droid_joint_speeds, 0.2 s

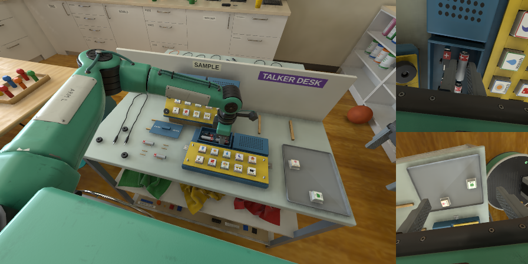R joints 102 76 -89 124 -80 99 -41, 440 -373 212, -1 0 -100, -100 0 1, 110. L joints 91 21 -105 98 89 -76 -13, 552 28 38, 0 0 -100, -100 0 0, 18. Torso joints 579. Base. Camera 129 19 567, 63 17 -76, 26 -97 0

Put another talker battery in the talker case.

[-0.06, 0.02, -0.02, 0.04, -0.06, -0.06, 0.01, 0.00, 0.11, 0.13, 0.05, 0.19, 0.06, -0.07, 0.04, 0.83, 0.032, 0.000, 0.000, 0.00]
